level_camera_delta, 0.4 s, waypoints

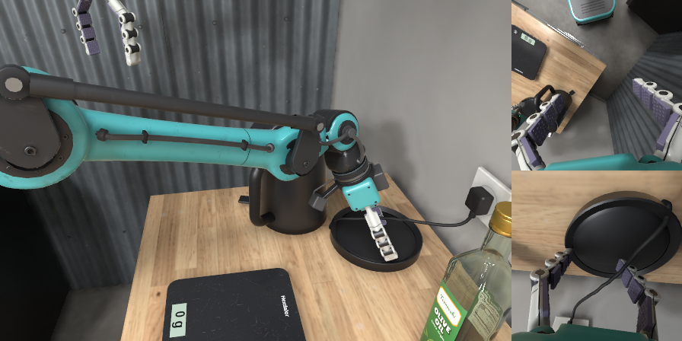R 235 490 519, 46 89 -3, 8 0 100, 84. L -268 175 665, 0 100 0, -79 0 61, 116. Camera 531, -2 54 84, 100 3 0

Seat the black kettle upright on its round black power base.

R498514504500494499499 L500500500500500500500
